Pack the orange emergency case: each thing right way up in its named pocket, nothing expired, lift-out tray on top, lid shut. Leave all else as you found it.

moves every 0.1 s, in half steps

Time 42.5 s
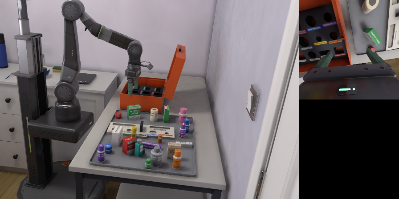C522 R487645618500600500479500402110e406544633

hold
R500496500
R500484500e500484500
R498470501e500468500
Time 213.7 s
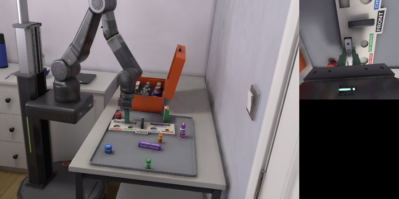C522 R482668575500600500497500400019e447531609

R503496501
hold
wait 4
R500500500
R500502500
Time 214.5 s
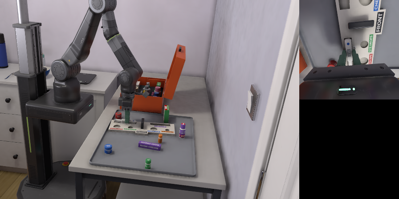C522 R483668575501600500497500400019e447531609

R498504501
hold
hold
R498502501499500498500
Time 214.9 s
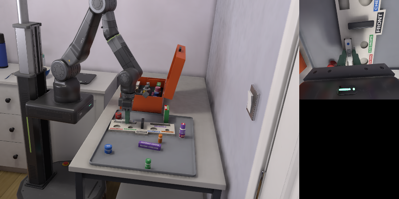C522 R483668575501600500497500400019e447531609

R498502501499500494500
R497502502499500494500
R497500502499500494500
hold
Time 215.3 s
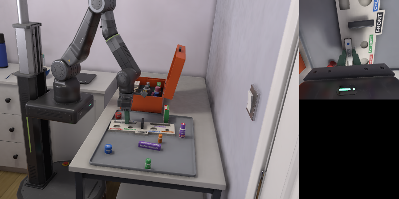C522 R483669575506600499497500400019e446530609

hold
hold
R498498501500500500510
R498498501500500500507
hold
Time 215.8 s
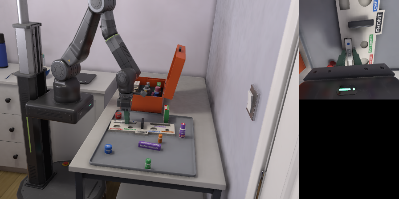C522 R482669575506600499497500400029e446530609

hold
hold
hold
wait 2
R498480501
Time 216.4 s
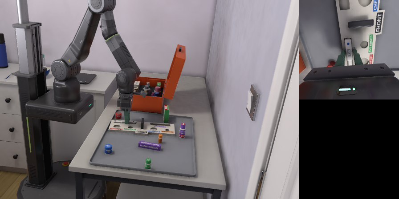C522 R482669575506600499497500400026e446530609

R501460497500502500511
R510442481500506500500
R522436458501510502500
R536450434500512504500
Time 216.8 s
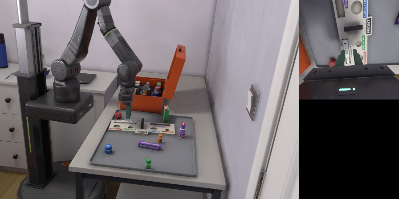C522 R485658570506600499493500400032e440527610

R545470417500510504500
R549486408501508502500
R551492407501506502500
R549496408499506503500
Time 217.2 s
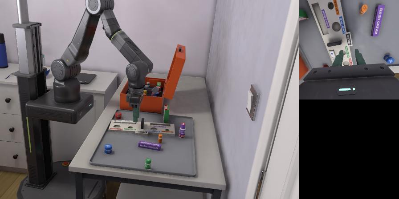C522 R495654551503600500486501401037e445533601

R550500410498504501500
R548502411498506501500
R547504413498508501500
R539510427499508503500
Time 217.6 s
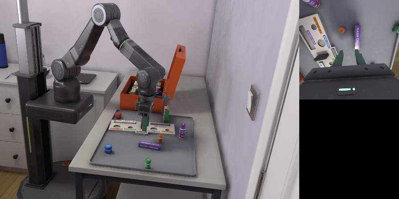C522 R506654531501600500482500402037e454544589

R528516445501508502500
R515522471500506500500
R505522493
R499514503
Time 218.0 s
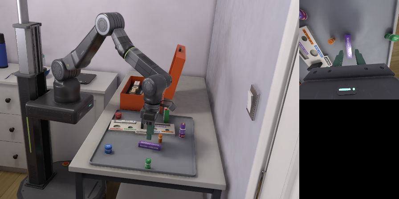C522 R511659524500600500478500402037e459551583

hold
hold
hold
R500510504
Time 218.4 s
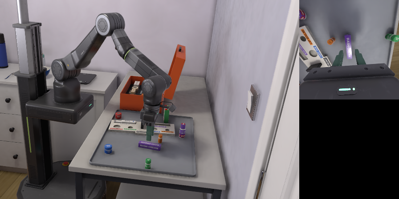C522 R510660524500600500478500402037e459552583

R500524504
R499534503
R499534503
R499528503
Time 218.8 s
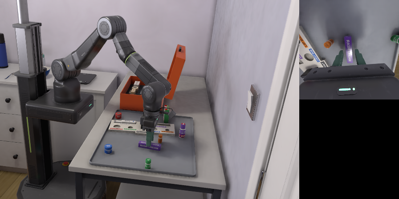C522 R511667524500600500478500402037e461555582

R498522504
R498512501
R498502501
hold
R499498503500500500497
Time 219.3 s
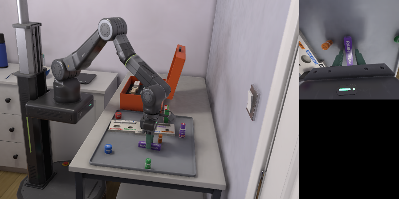C522 R511670524500600500478500402037e462556581

R499498503
hold
hold
hold
R498498501500500500497
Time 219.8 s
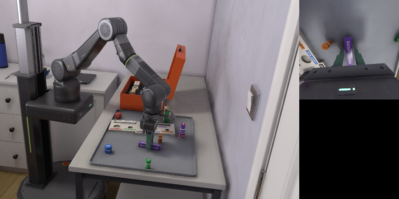C522 R511670524500600500478500402031e462556581

hold
R499498503500502500497
hold
R499498503500500500497
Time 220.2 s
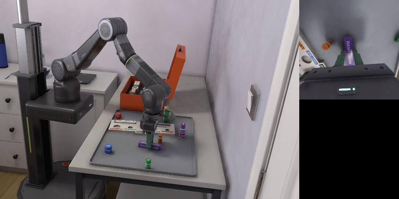C522 R511670524500600500477500403025e462556581

hold
R498498501497500499497
hold
R498496504500500500497
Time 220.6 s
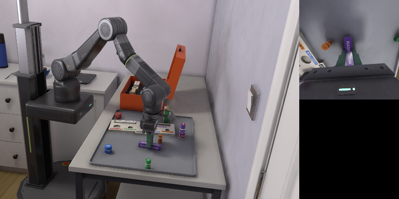C522 R511670524500600499477500403021e462556581

hold
R498498501
hold
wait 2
R499478503
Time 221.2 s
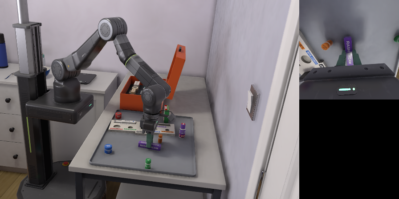C522 R511670524500600500477500403020e462556581

R499456505500498500500
R504430519500494500500
R508420539500490500500
R516430569500490500500
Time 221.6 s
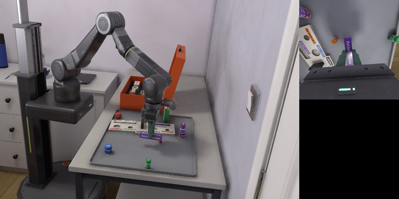C522 R512657528500600500481500402020e458549586

R521452589500490500500
R525474601500490500500
R525486605500492500500
R526496607500494500500
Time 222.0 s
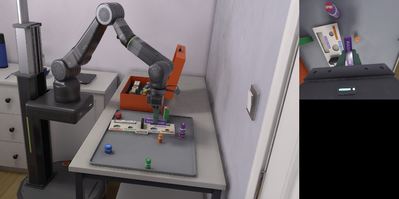C522 R517650548500600500488500401020e457541599

R524504606500494500500
R522516600500492500500
R521524589502492499500
R515536563502492499500
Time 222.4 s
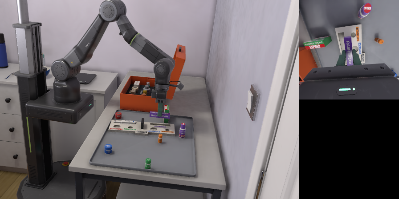C522 R522653569500600500493500400020e459539610

R507542533500492500500
R502540512
R500530504
R498516501
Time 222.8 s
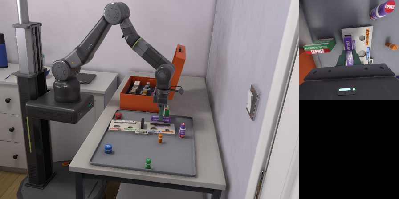C522 R524662574500600500497500400020e463542611

hold
hold
hold
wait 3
R498506501
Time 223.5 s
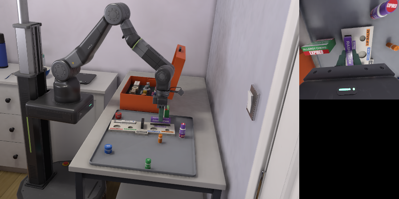C522 R524662574500600500497500400020e464543610

R497516499
R497520499
R498516501
R498516501
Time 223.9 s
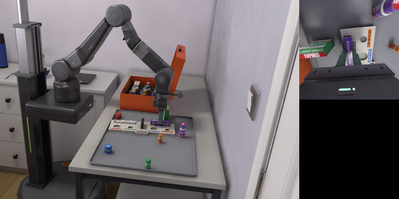C522 R523667574500600500497500400020e465544610

R498516501
hold
hold
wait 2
R500500500500498500507
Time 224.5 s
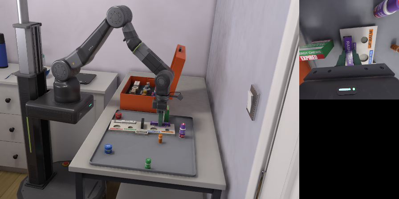C522 R523668574500600500497500400020e466546609

hold
R498498501
hold
hold
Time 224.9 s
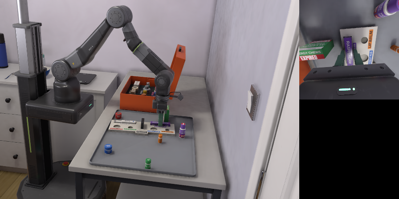C522 R523668574500600500498500400027e466546609

hold
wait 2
R498478501
R499454498500500500506
R497430479
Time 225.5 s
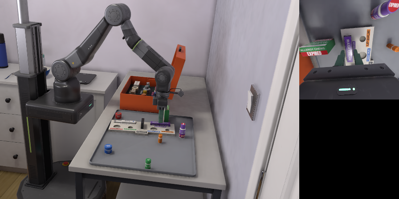C522 R523662573500600500498500400027e464543610

R497424454
R495440422
R495466402
R495488390
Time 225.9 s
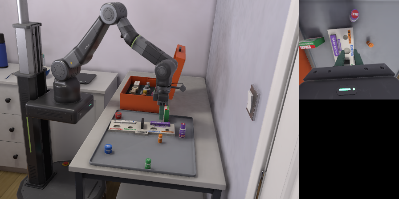C522 R523651555500600500498500400027e460542604

R496500392
R495510406
R495516427
R497522458499502498500
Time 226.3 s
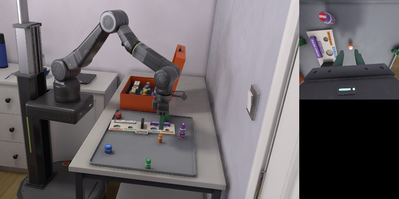C522 R522654536500600500498500400033e462549592

R499526487
R498518501
hold
hold
hold
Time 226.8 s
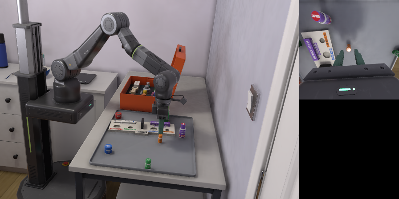C522 R522657536501600500497500400033e463551590

hold
R499510503
R500524504
R500534504
R499534503
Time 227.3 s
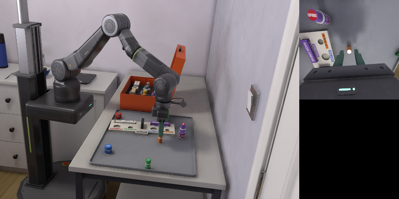C522 R522662536500600500497500400033e465553590

R498530501
R498524501
hold
R498502504
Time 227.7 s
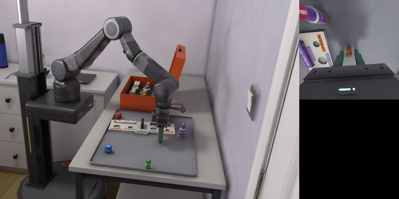C522 R522667536500600500497500400033e467556589

R499498503500500500496
hold
R498498501
R497498502500500500496
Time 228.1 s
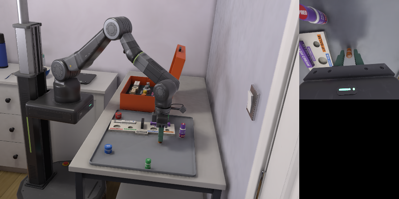C522 R522668536500600500497500400029e467556589

hold
R498498501500500500496
hold
R499498503500500500496
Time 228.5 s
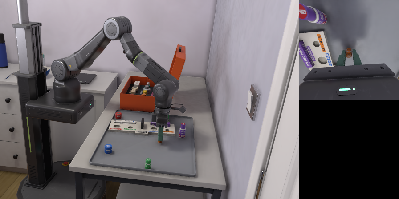C522 R522668536500600500497500400021e467556589

hold
R499498503500500500496
hold
hold
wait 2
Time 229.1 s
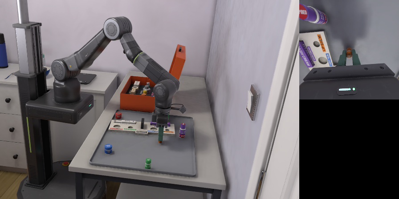C522 R522668536500600500497500400017e467556589

R498480501
R499462503
R505440518
R512432537
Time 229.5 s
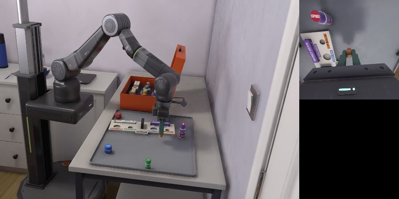C522 R523658538500600500497500400017e465553591

R519444563
R527470584
R530492589
R528504581
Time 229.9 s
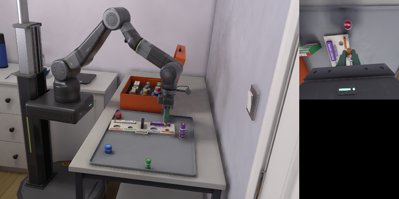C522 R529653555500600500497500400017e464547600

R518518556
R510528534
R503530514
R500526504
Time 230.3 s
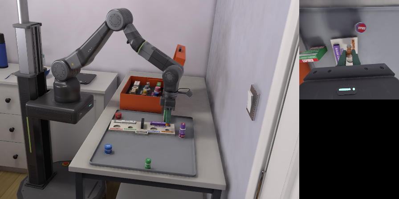C522 R531659561500600500497500400017e467548604

R498514501
hold
hold
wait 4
R501506502
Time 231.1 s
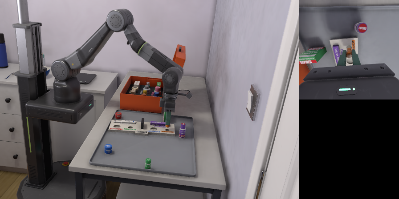C522 R531660561500600500497500400017e468549604

R501514502
R500518500
R498518501
R498516501
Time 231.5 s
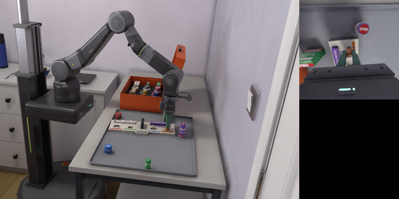C522 R532664561500600500497500400017e469551603

R498514501
R498508501
hold
hold
R498500501500500500510
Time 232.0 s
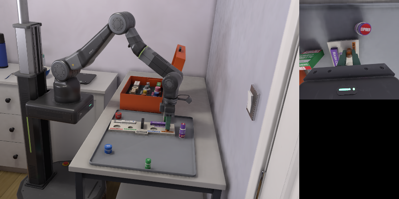C522 R532666561500600500497500400017e470552603

R498500501500500500507
hold
hold
hold
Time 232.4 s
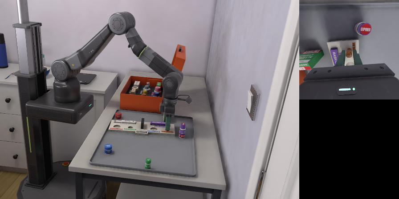C522 R532667561500600500497500400024e470552603

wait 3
R498478501
R496456500499500498523
R480434489
R461426472
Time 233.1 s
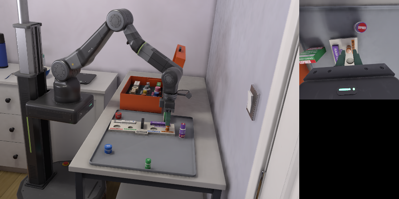C522 R530659560501600500497500400024e466548604

R439438454
R423460442
R415478436
R411486433
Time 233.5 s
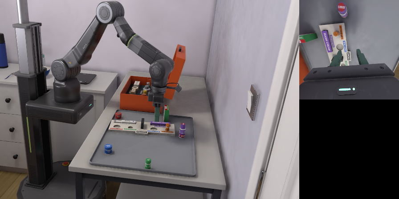C522 R515649548501600500497500400047e455540599

R411492433
R411496433
R414498434
R412500435
